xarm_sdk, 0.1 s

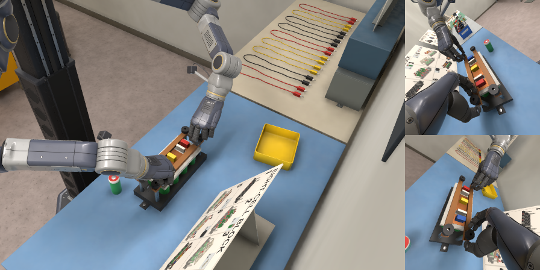R 461 -122 115, -1 -1 -100, 31 95 -1, 31, tips 15 23 125, 23 69 125, 7 70 126, -10 40 66, -21 39 60. L 461 98 115, 0 1 -100, -7 100 1, 31, tips 15 -24 124, 24 -70 125, 7 -69 125, -10 -40 66, -21 -39 59. Base. Camera 830 -519 889, -34 59 -73, 83 55 5
right.set_servo_cartesian([461.0, -122.5, 114.7, -179.3, -0.2, 162.1])
right.set_gripper_position(279)
right.move_thumb(15.0, 23.4, 124.5)
right.move_index(23.4, 69.4, 125.2)
right.move_middle(6.7, 70.3, 125.7)
right.move_ring(-9.8, 40.2, 65.7)
right.move_little(-21.5, 39.1, 59.8)
left.set_servo_cartesian([460.8, 97.5, 114.9, 179.6, 0.0, -176.0])
left.set_gripper_position(273)
left.move_thumb(15.0, -23.8, 124.3)
left.move_index(23.5, -70.1, 125.0)
left.move_middle(6.7, -69.2, 124.8)
left.move_ring(-9.6, -40.0, 65.5)
left.move_little(-20.9, -38.6, 59.4)
base.move(0.0, 0.0, 0.0)

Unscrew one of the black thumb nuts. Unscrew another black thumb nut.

right.set_servo_cartesian([460.8, -122.7, 115.0, -179.8, -0.2, 141.1])
right.move_thumb(14.3, 23.8, 124.5)
right.move_index(23.3, 69.5, 125.2)
right.move_ring(-9.8, 40.3, 66.0)
right.move_little(-20.8, 38.9, 59.3)
left.set_servo_cartesian([462.0, 97.4, 115.3, 179.6, 0.0, -197.5])
left.set_gripper_position(278)
left.move_thumb(14.9, -23.9, 124.3)
left.move_index(23.5, -70.4, 125.3)
left.move_middle(6.7, -69.3, 124.8)
left.move_ring(-9.7, -40.1, 65.7)
left.move_little(-20.7, -38.6, 59.4)
base.move(0.0, -0.1, 0.0)
